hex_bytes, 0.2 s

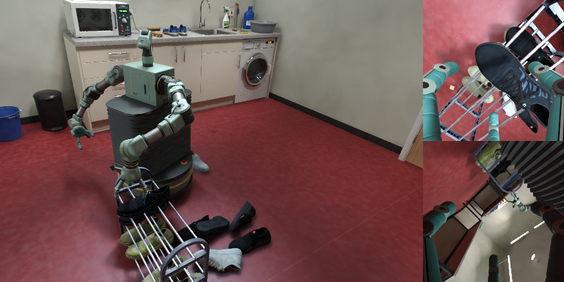R -848 947 1639, 56 12 -82, 32 -95 8, 126, tips 0 -71 147, 61 35 146, -61 36 146. L -331 836 976, -9 99 -4, -30 1 95, 118, tips 0 67 147, 58 -34 147, -58 -33 147. Base. Camera 1336, 3 48 87, 100 -6 0

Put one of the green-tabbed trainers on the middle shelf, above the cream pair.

8E976D7B98719717121D78008008008008008008008008008008008008008008002A2800800800800800800800800800800800800
